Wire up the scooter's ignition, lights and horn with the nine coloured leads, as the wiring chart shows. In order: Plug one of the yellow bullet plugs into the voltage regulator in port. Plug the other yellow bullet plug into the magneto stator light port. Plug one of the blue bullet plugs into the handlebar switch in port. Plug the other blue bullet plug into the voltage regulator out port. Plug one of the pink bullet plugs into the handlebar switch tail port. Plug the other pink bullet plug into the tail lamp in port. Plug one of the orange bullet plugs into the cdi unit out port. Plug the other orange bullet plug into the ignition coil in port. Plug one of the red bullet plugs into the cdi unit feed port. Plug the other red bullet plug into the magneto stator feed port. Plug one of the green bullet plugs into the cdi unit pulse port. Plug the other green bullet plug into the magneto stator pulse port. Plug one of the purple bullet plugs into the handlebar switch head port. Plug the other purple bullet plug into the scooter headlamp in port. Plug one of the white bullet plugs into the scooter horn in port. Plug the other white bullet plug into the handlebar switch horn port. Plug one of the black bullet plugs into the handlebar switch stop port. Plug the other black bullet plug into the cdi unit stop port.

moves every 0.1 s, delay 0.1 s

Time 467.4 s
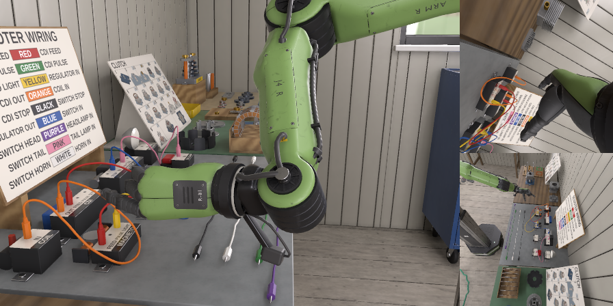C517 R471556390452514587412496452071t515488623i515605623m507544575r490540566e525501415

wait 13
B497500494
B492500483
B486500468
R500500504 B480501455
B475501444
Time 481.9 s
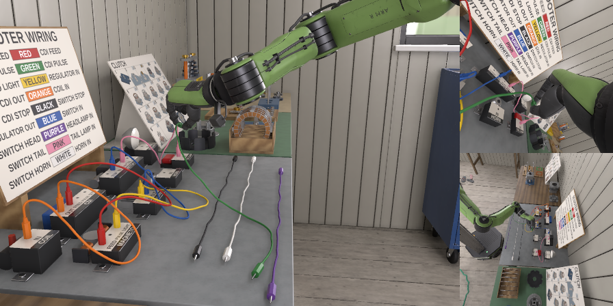C517 R471553483480575563413456525001t514535624i516558626m506545565r490543558e548506502

hold
R499500499 B500500500
R494499495496501502500
R488497491491501505500
R482496487488501507500
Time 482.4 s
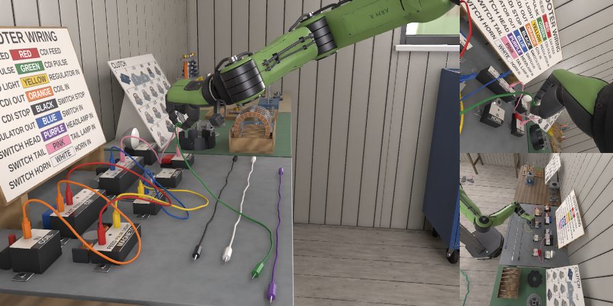C517 R470552482480576562414456526001t514535624i516558626m506545565r490543558e548507501

R479496485486502507500
R478496483484502508500t501508497i501492497
R477496482483502508500
R477496482483503508500t501509497i502491497m500500499r500500499
R478497482483503507500t501511497i502490497m500500498r500500498
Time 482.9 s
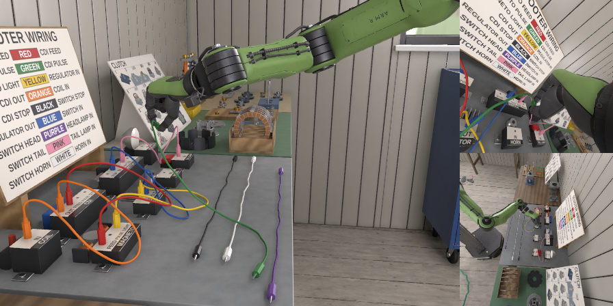C517 R459551473471587541421454541001t514535624i516558626m506545565r490543558e547514495

R478499482483503507500t501512496i502488496
R478500482483503507500t502514496i502487495
R479501482483504506500t502515495i502485494m500500499
R479503482483505505500i502486495r500501499
R480505482483505505500
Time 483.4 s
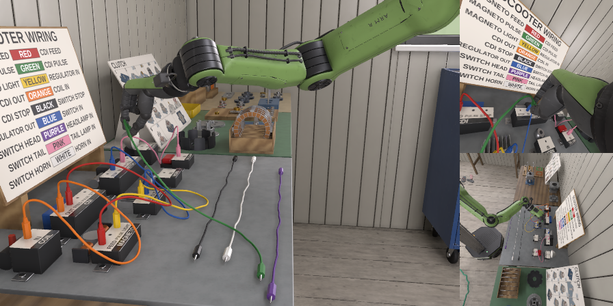C517 R446551463463592514430462560000t514536624i516557626m506545563r490543556e543522484

R480506481483505505500
R480507481483506504500
R480509481483506503500
R481510481483506502500
R482511481484507502500
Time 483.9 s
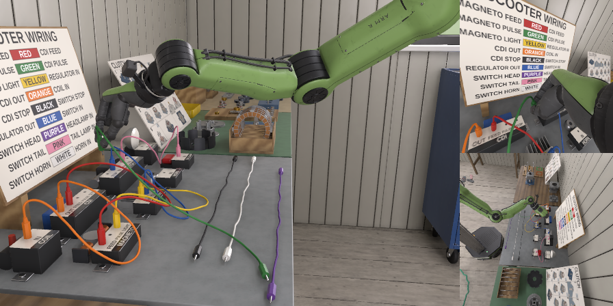C517 R435555451457589489439480577000t514536624i516557626m506545563r490544555e538527470

R484511482485507502500
R486514484487505501500
R491519489491503501500
R496524494495500500500t502513496i502487496
R499522499498498500500t502512496i502489496
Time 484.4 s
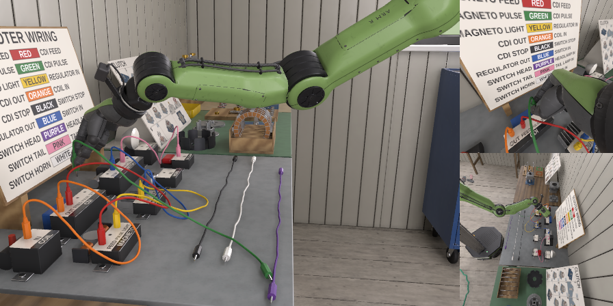C517 R427562442453584471447499585000t514536624i516557626m506545563r490544555e534526457

R500517500t502507498i501491497
R501509501t502506498i501492497m500500501r500499501
Rr500499502
Rm500500502
hold
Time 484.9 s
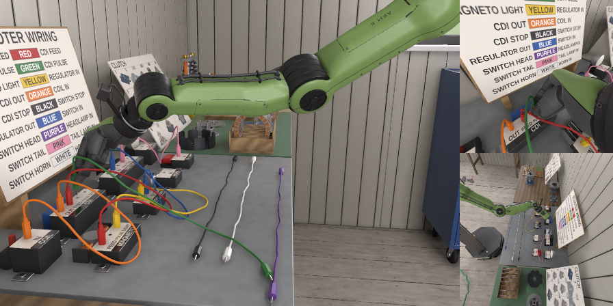C517 R427570441454583469445501584001t514535624i516557626m506545564r490543556e535528455

R500500500500500500500
hold
R500503500
R500505500500499501500
R500506500
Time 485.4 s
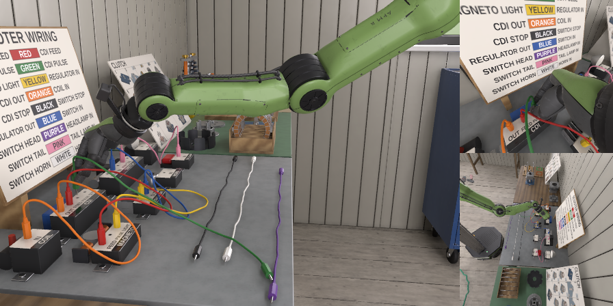C517 R427570442454583469445501584001t515535624i516557626m506545565r490543557e535528455

R500505500
R500503500500500500500
hold
hold
R501503499500500500500t501510498i501490497
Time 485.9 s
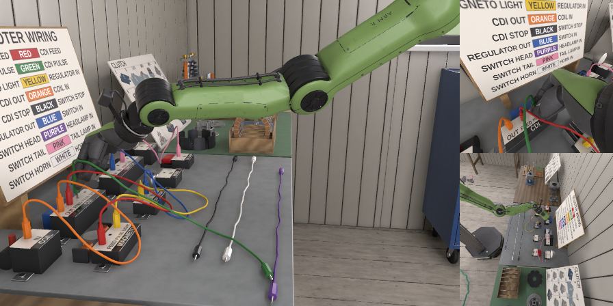C517 R427572442454583468444501583001t515535624i516557625m506545565r490543557e535528455

R502505499t501511497i502489496m500500499r500500499
R502507500500499500500t501512497i502488496m500500498
R501508500t501514495i502486495
R500506500t501516494i502484494
R499502500t502518494i503482493r500501499
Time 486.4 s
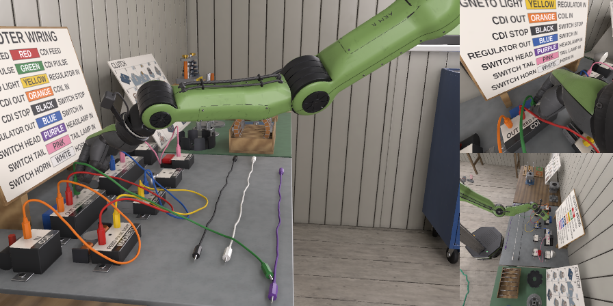C517 R427573441454582467444501583001t515535624i516557625m506545563r490543556e535529455

R500501500t502520493i504480492
Rt502522492i504478491
hold
Ri499478490
hold
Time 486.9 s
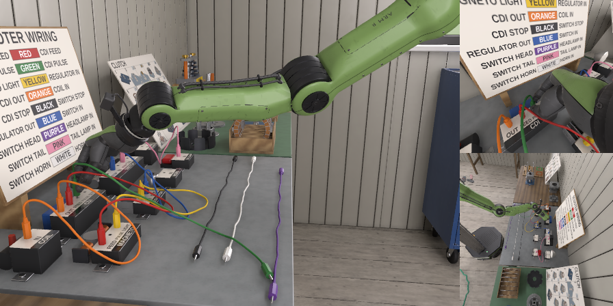C517 R427573441454582467444501583000t514536624i518557626m506545563r490543556e535529455

hold
Rt502515495i501484493m500500502r500499502
Rt501504498i499496497m500499507r500497506
Rt501496500i498505499m500500507r500498506
Rt501495500i499506500m500500504r500498507
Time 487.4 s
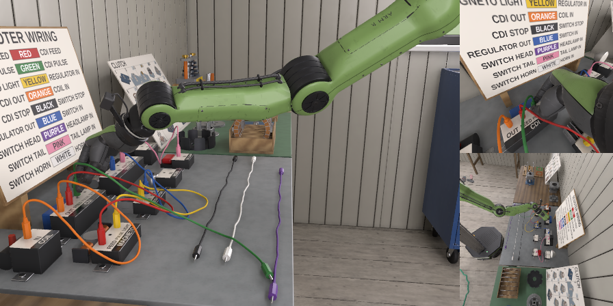C517 R427573441454582467444501583000t514535624i516557625m506544566r490542558e535529455

Rt501495501i499506501m500500502r500499505
Ri500503500m500500502
Rt500499500i500501500m500500502
R500499500i500499500m500500502
Rt500501500
Rm500500502
hold
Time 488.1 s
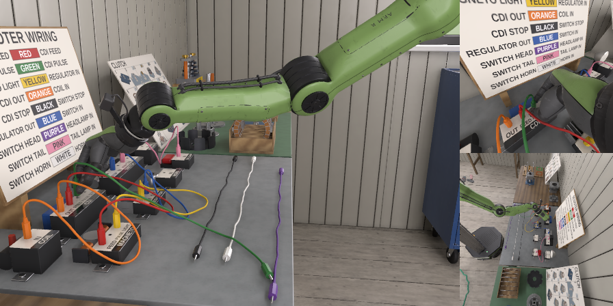C517 R427574441454583467444501583008t515531625i515563625m507544573r490540566e535529455

R500498500
R499497499501499500500t500505500i501496500
R499497499i501495500
R500499499500500500500t500506500i501495500
Rt500501500
Rt501514495i502486495m500499499r500500499
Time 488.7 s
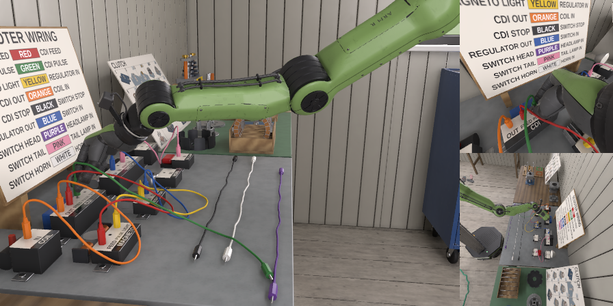C517 R427573441454583468443501582002t515534625i516559626m507544574r490540566e535528455

Rt503527488i504474488m500500497r500500497
Rt504536482i506466481m500500497
R500502500m500500497r500500497
R501504501500499500500m500500497r500500497
R501507501m500500497
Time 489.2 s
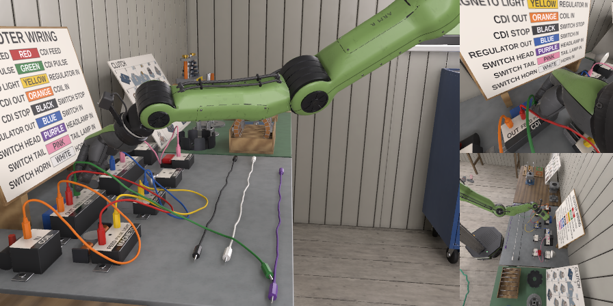C517 R426573441454583467443501582000t514537624i517557625m507544571r490540562e535528455

R501509501500499500500m500500497r500500497
R502512500
R502514501500499499500m500500497r500501497
R502515501
R502516501501499498500m500500497
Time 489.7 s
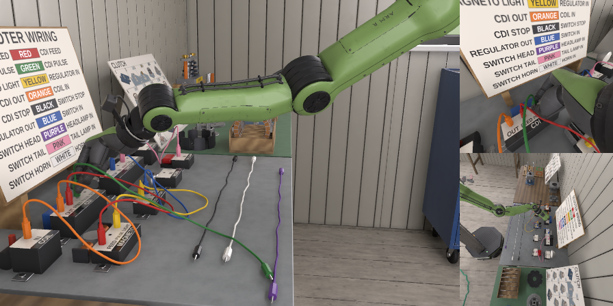C517 R427574441453582466442500581000t514538624i517558626m507544567r490540558e535529455

Rr500501499
hold
Rm500501499r500502499
hold
R501511501
R500504502500501498500
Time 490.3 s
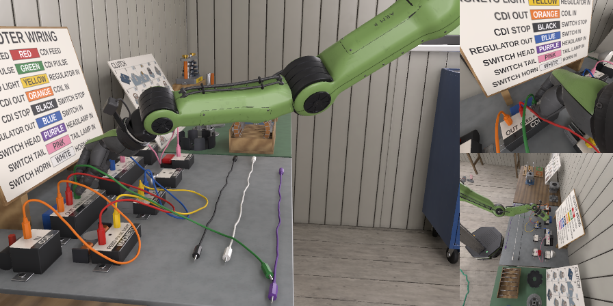C517 R427575441453582466441500581000t515538624i517558626m507545563r490543556e535529455

R499498502500502498500
R498497502
R499497501500501499500t506533484i506467482
Rt505525489i504475488m500500502r500499502
Rt503507497i501492496m500498504r500499505
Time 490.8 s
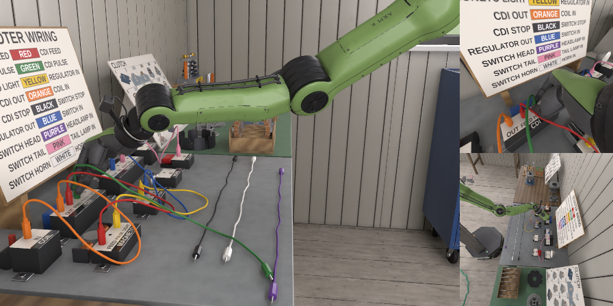C517 R426574441455583467443501582000t513537624i516558625m507545563r490543556e535529455

Rt502495500i499504499m499499507r500496507
Rt502493501i499506500r500498508
Rt502494501i499506501m500500503
R501498501i499503501m500500502
R503496502501501500500t500499500m500500502
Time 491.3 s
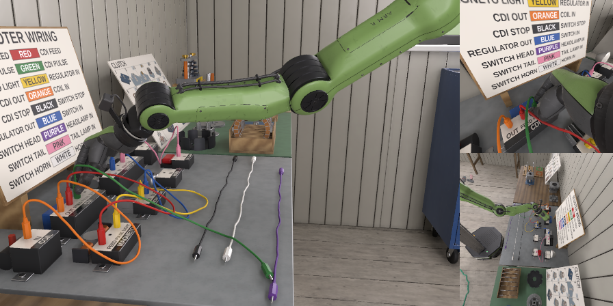C517 R426574441454583467443501582008t515530625i515564625m506544570r490540566e535528455

R507491504502502500500t500501500i500499500m500500502
R511482506502503501500m500500502
R513473507503504502500m500500502
R514467504504502503500
R516466499505499504500
